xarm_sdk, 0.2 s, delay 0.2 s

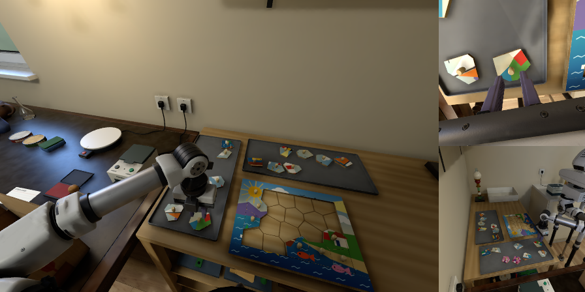R 532 132 64, 0 0 -100, 1 -100 0, 27. Base. Camera 254 15 562, 77 14 -62, 18 -98 0
arm.set_servo_cartesian([531.7, 131.9, 63.6, 179.8, 0.1, 0.6])
arm.set_gripper_position(210)
base.move(0.0, 0.0, 0.0)

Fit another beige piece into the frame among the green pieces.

arm.set_servo_cartesian([531.4, 133.0, 57.8, 180.0, 0.1, 0.6])
base.move(-0.1, 0.0, 0.0)
